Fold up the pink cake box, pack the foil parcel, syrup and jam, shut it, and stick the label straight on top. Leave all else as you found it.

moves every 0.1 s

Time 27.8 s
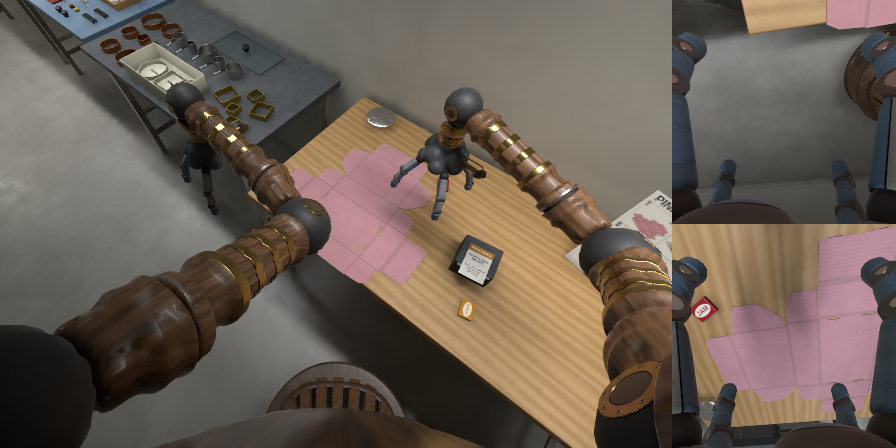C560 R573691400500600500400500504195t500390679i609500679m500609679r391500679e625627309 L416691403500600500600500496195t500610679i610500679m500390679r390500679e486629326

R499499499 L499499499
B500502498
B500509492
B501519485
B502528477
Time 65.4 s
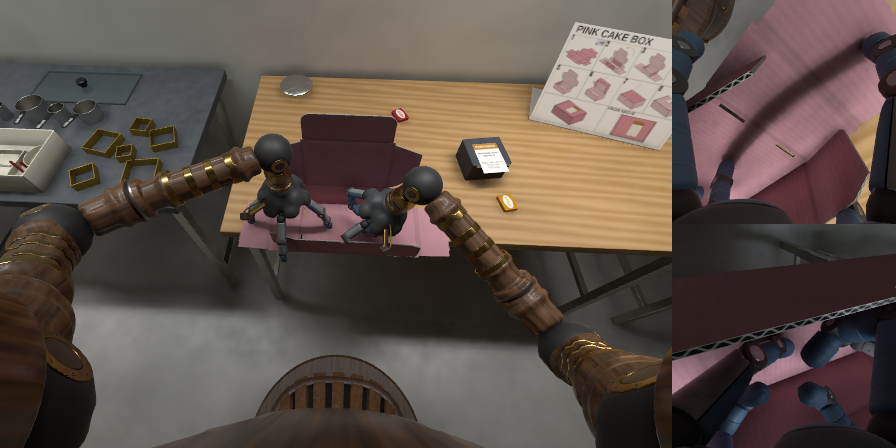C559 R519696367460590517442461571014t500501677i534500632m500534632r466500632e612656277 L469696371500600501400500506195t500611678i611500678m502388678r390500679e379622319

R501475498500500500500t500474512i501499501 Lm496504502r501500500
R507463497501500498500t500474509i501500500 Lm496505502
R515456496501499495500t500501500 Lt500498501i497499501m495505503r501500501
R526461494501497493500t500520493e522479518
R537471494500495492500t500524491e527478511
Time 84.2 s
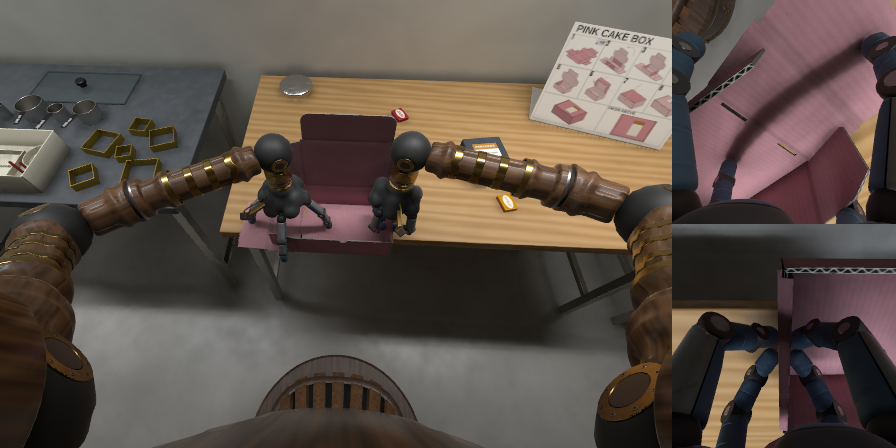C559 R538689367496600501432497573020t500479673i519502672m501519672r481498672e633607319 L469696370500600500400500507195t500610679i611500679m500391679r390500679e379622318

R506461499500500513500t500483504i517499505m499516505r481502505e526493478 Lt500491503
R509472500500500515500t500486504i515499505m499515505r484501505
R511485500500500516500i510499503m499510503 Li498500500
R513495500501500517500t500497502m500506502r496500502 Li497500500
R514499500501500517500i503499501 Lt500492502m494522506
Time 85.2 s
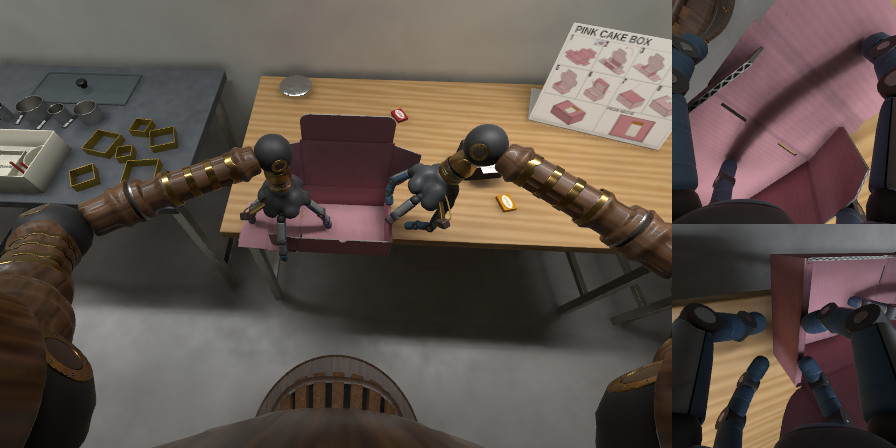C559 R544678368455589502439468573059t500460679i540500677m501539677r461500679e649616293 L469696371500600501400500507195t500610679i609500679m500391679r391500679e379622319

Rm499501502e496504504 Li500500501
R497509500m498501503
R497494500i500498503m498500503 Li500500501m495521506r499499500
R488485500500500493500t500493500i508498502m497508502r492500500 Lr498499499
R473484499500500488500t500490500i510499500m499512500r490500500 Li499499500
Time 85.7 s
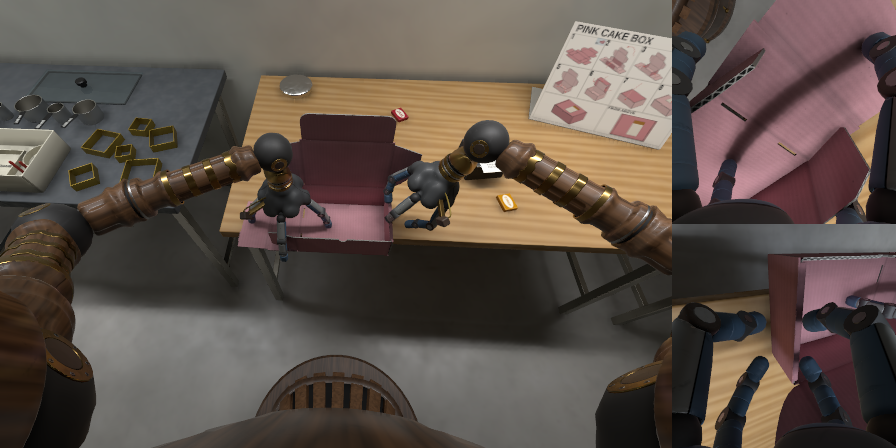C559 R543675368458591502439470573064t500459679i542500680m499542680r459500679e648614295 L469696371500600500400500507195t500610679i611500679m500391679r391500679e378622318

R462488498499500484500t500496500i504500499m500504499r495500500e474477556
R459492499499500484500t500495500i505500499m501505499r494500500e466477560
R460496500500500485500t500496500i504500500e459481556 Lt500492503i499500500
R462503500500500485500t500490500i509500500m501509500r491500500e453487551
R464514501500500485500t500496500i504500500m500504500r496500500e449493545 Lm495521506r498499500
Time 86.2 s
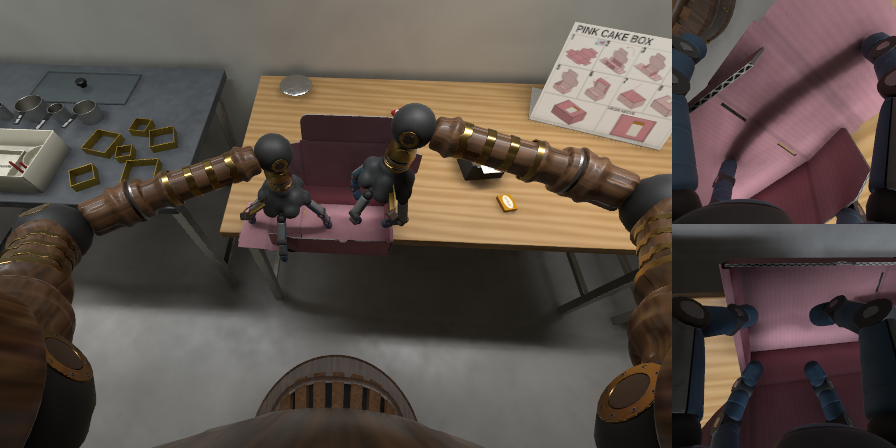C559 R523673367485599501433490573085t500447679i552500679m500552679r448500679e629604325 L469696370500600500400500507195t500610679i610500679m500391679r391500679e379622318

R467525502500500486500t500493500i507500500m500507500r492500500e448498538
R479535503500500490500t500490500i511500500m500511500r489500500e461506522
R497544502500500496500t500485500i516500500m500515500r485500500e484515502
R507541501t500483500i518500500m500518500r483500500 Lr501499500
R507527500t500485500i516500500m500516500r484500500 Lm494521506
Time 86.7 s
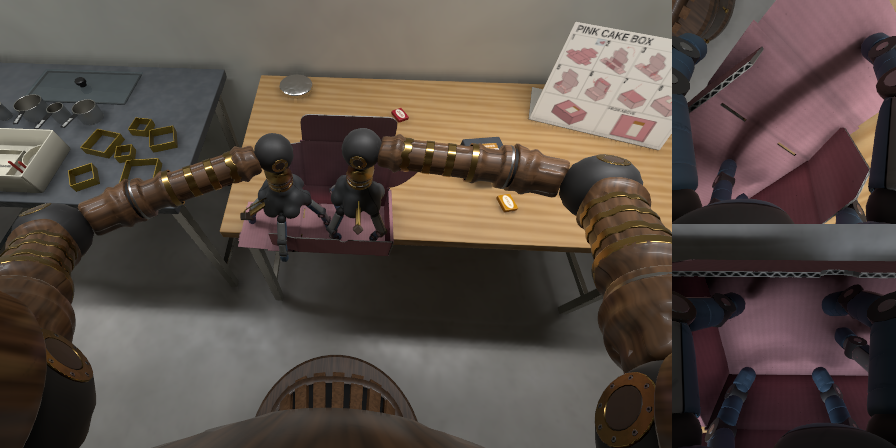C559 R516692368501600500432500573120t500430679i569500679m500569679r431500679e613608333 L469696370500600500400500506195t500610679i609500679m500390679r389500679e379622318

R503517499 Lr501499500
R500515500
R500515500i504501500m500504500r496501500
R501515500
Ri505502501m500505500r495502501 Lt500493502
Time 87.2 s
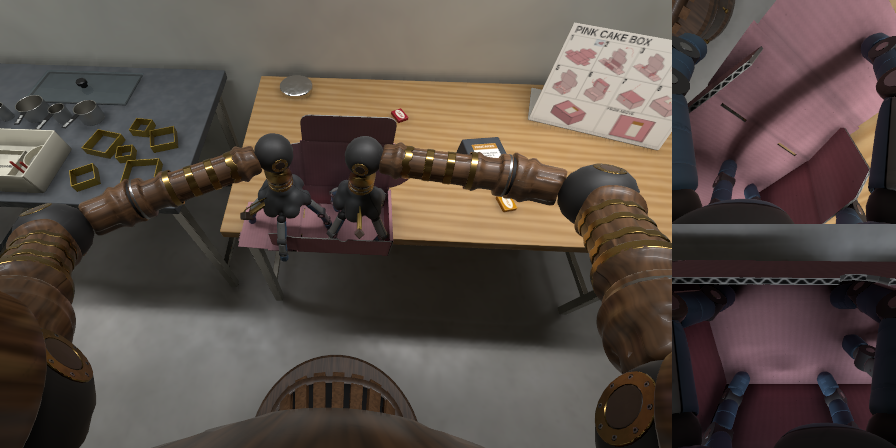C559 R516696369499600501432499573137t500421679i577499678m500577679r423499678e613610333 L469696371500600500400500507195t500610679i609500679m500390679r390500679e379622319

Ri506502501
Rt500499500m500506500r494502501
Ri507503501 L498507500500498504500
Ri508503502m500507501r493503502 L495494498500498502500r500500499
R501515499r492503502 L487486498500498500500t500494502i494500502m499511503r506500502
Rt500499501i508504502r491503502 L478484499t500497501i490500503m504502500r509500503
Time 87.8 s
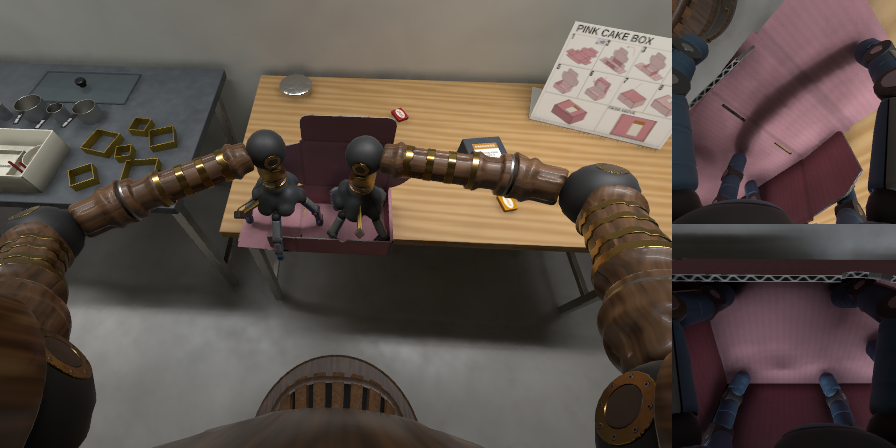C559 R516695368499600501432499573141t500420679i578498678m500581679r424498678e613610332 L465692370501600500400501505179t500603681i607500680m497405683r393500680e377621316

Ri508504502m500504500r489504502 L479488499500499501500t500497500i489500503m504497499r510500503
Ri509505502 L489495500500499500500t500496500i491500502m502500500r509500502
Rr488504501 L498499500500500499500t500503497i505500497m501492496r495500497
Ri511505501m500498500r487505501 L501500500499500498500t500499498i502500497m500497496r498500497
Rt500501499m500496500 L501500500499500498500t500493498i496500497m500503496r504500497
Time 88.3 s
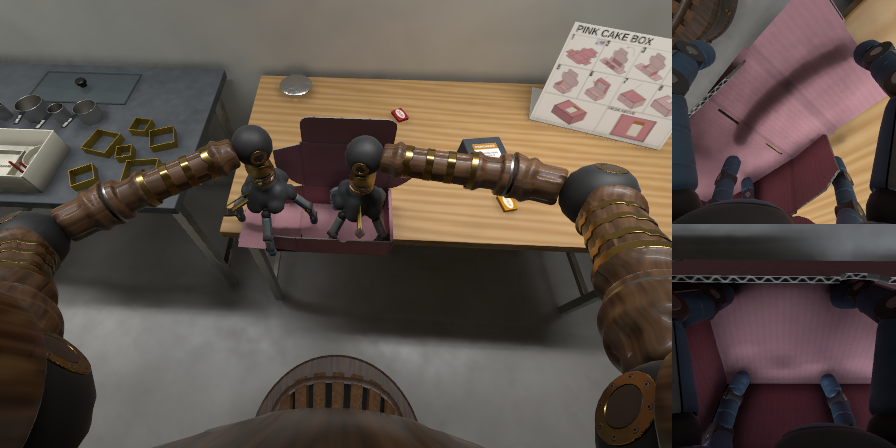C559 R516695368500600500432499573144t500419679i577499679m500583679r424499679e613610332 L461690370503600500400503504181t500601679i601500680m500400680r399500680e372620313

Ri512505501r486505501 L501500500500500498500t500487500i491500499m500508499r509500499
Rr485505501 L501500500500500498500t500488500i489500500m500511500r510500500
Ri513505501 L501500500500500498500t500492500i488500500m500512500r511500500
Ri514506501r484505501 L500500500500500498500i488500500m500512500r511500500
Rr483505501 L500500500500500498500t500497500i489500500m500512500r511500500
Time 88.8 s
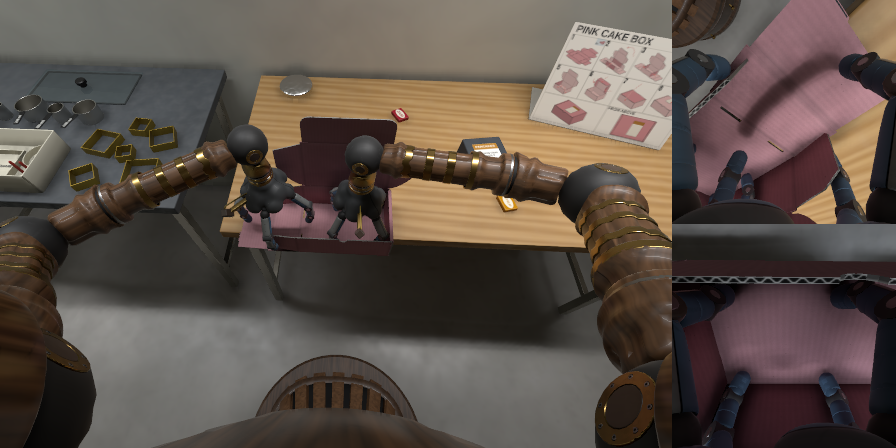C559 R516695368500600500432499573140t500420679i577499679m500580679r424499679e613610332 L462690370507600500400507504149t500586679i583500679m500417679r416500679e371621311

Ri515506500r482506500 L501500500500500497500t500495500i488500500m500512500r511500500
Ri516506500 L502499500500500497500t500493500i501500500m500512500r512500500
Rr482505499 L503499500500500497500t500492500m500512500r497500500
Ri517506500 L503500499500500497500t500491500m500512500
R500516499 L503500499500500497500t500491500i501500500m500512500
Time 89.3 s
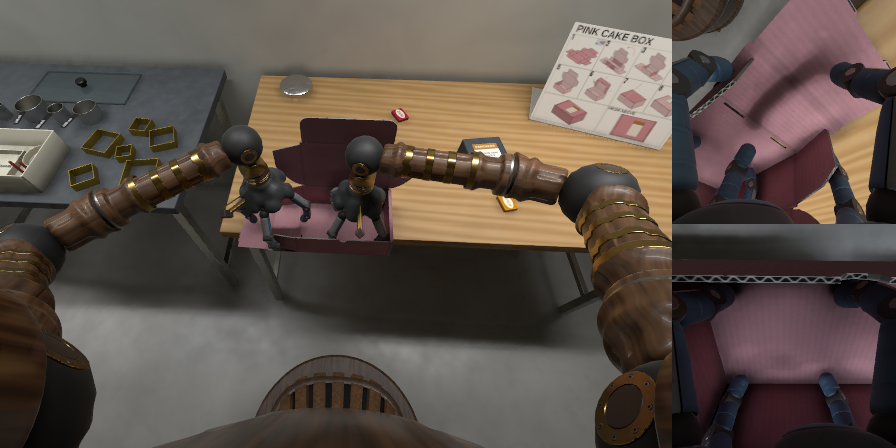C559 R516695368500600501432499573140t500420679i581501678m500580679r416501679e613610332 L463690370513599500401513504119t500574679i582500679m500435679r418500679e370622308

Rr489503500 L503500500500500497500t500492500m500512500
Rr490503500 L503500500500500497500t500490500m500512500
L502500500500500496500t500488500m500512500
Ri506503501r492503501 L502500500499500496500t500488500m500512500
Rt500501500i502501501m500497500r497501501 L503500500499500497500t500488500i500499500m500512500
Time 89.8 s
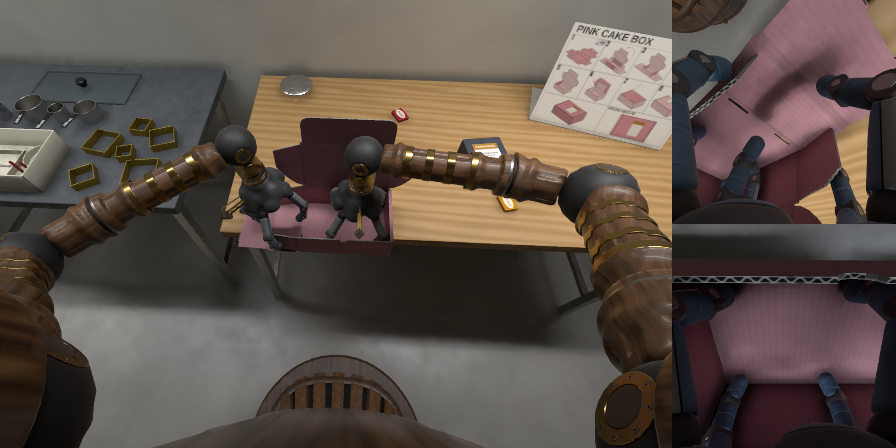C559 R516695368500600501432499573139t500420678i589502678m500579679r416501679e613610332 L464690370519598499402519504085t500558679i583501679m500453679r416500679e370624306

Rt500510500i483498501m500484499r515500500 L503500500500500498500t500488500m500511500
Rt500520499i468498500m500471497r530500499 Lt500488500m500506500
Rt500526497i456498497m500464494r541500495 Lt500488500m500504500
Rt500518498i462499498m500479497r535500497 Lt500496498i491500500m500508497r509500500
Rt500499500i475500499m500502501r517500499 Lt500488495i473500499m500523490r527500499
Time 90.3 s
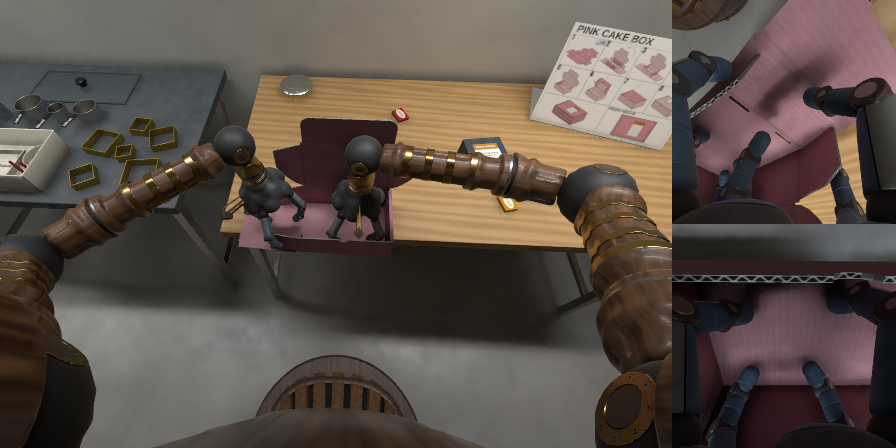C559 R516696368499600499432500573082t500444676i568500677m500546675r445500675e613610332 L465690369521598499402521504056t500542678i579500679m500466677r420500679e370625305

Rt500485503i498500502m500524505r486500504 Lt500481490i457500494m500534481r542500494
Rt500475503i511500503m500529504r473500504 Lt500480490i460500492m500530482r540500492
Rt500468502i519500502m500533502r464500503 L502500499t500483492i465500489m500522488r535500489
Rt500470500i521500502m500532501r463500501 Lt500484496i478500492m500516496r522500492
Rt500480499i523500501m500528500r466500500 Lt500487499m500511501r513500496
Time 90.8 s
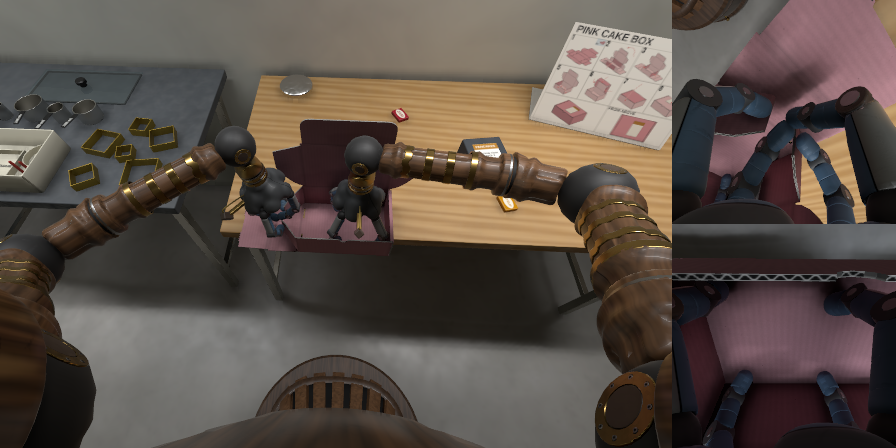C559 R516695368499600501432499573152t500410678i569500678m500582679r425500678e613610332 L465690369521598499402521504000t500516668i530501669m500502662r470501669e370625305

Rt500499500i524500501m500519499r471500499 Lt500490500i495499500m500509501r505500500
Rt500510501i524499501m500506499r475500499 Lt500522509i509499510m500465515r490499512
Rt500512501i524499501m499502499 Lt500523507i512499512m500464513
Ri523499501m499499500r484501499 Lt500520506i514499512m500464512r487499511
Rt500504500i521500500m499496500r488501499 Li509499507m500482504r493499505
